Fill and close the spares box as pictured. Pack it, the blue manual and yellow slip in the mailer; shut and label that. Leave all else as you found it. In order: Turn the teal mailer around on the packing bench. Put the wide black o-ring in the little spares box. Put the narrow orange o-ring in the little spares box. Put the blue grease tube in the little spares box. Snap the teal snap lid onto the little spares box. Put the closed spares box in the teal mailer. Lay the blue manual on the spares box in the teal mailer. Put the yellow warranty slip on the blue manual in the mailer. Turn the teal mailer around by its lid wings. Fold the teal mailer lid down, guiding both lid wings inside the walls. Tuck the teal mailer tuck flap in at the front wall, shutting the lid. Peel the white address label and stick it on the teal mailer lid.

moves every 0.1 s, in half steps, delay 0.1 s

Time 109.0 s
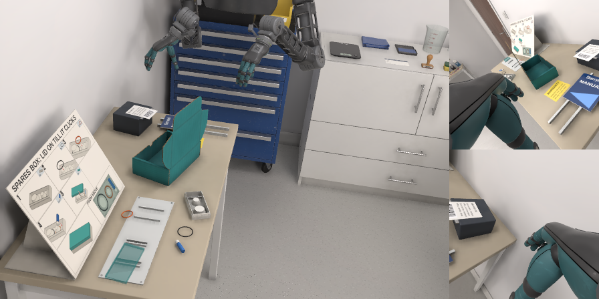C532 R451716750502600492405500469096t515488623i521606624m504606625r487607622e475714841 L536700707488599496545509589096t515512623i521394624m504394625r487393622e609704782

hold
R500498500 L500496500
R500490500e500490500 L500490500e500490500
R500478500e500476500 L500478500e500478502
R500468500e500464502 L500468500e500466502
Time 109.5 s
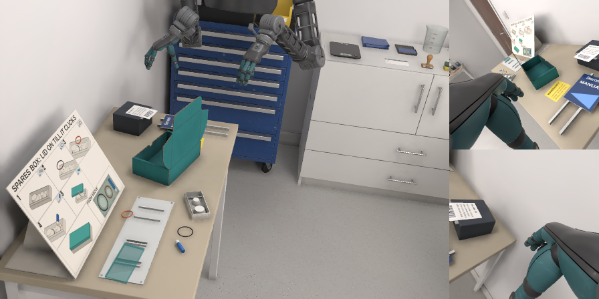C532 R451714750502600492405500469096t515488623i521606624m504606625r487607622e475713841 L536699707488599496545509589096t515512623i521394624m504394625r487393622e609704782

R500460500e500460500 L500460500e500460500
R500452500e501458496 L500452500e499456496
R500448500e501458494 L500448500e499456494
R500450500e501458496 L500450500e497456496
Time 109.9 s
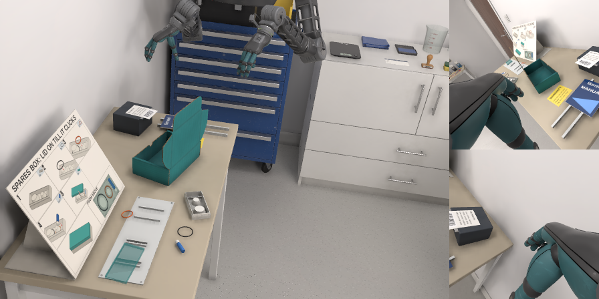C532 R451704750502600492405500469096t515488623i521606624m504606625r487607622e475705841 L536689707488599496545509589096t515512623i521394624m504394625r487393622e609695782

R500456500e500458498 L500456500e498458498
R500458500e500458500 L500458500e500458500
R500458500e500458500 L500458500e500458500
R500460500e500458500 L500460500e500458500
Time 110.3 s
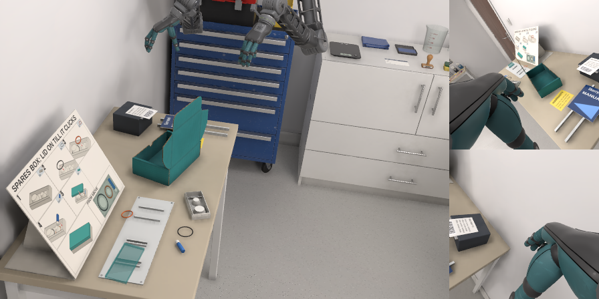C532 R451695750502600492405500469096t515488623i521606624m504606625r487607622e475696840 L536679707488599496545509589096t515512623i521394624m504394625r487393622e608686781

R500460500e500460500 L500460500e500460500
R500462500e500460500 L500462500e500460500
R500458500e500460500 L500460500e500460500
R500460500e500460500 L500462500e500460502
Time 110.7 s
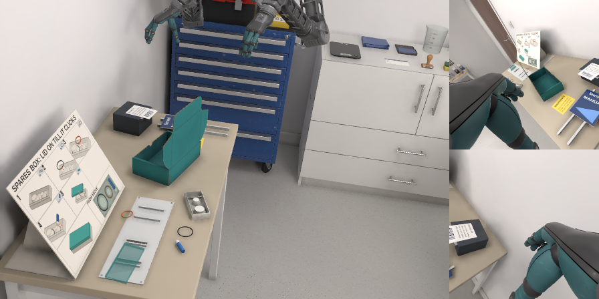C532 R451686750502600492405500469096t515488623i521606624m504606625r487607622e475687840 L536670707488599496545509589096t515512623i521394624m504394625r487393622e608677781

R500460500e500460500 L500460500e500460500
R500462500e500460500 L500460500e500460500
R500460500e500460500 L500460500e500460500
R500462500e500460502 L500462500e500460502
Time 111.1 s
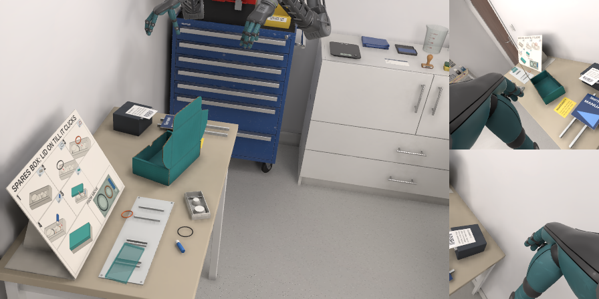C532 R451677750502600492405500469096t515488623i521606624m504606625r487607622e475678840 L536662707488599496545509589096t515512623i521394624m504394625r487393622e608668781

R500460500e500460500 L500460500e500460500
R500462500e500460500 L500462500e500460500
R500460500e500460500 L500460500e500460500
R500464500e498460502 L500464500e500460502
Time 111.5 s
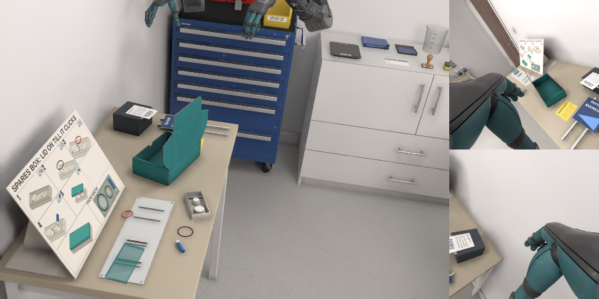C532 R451669750502600492405500469096t515488623i521606624m504606625r487607622e475670840 L536653707488599496545509589096t515512623i521394624m504394625r487393622e608660781

R500470500e499458506 L500470500e503462506
R500482500e499468508 L500482500e503472506
hold
hold
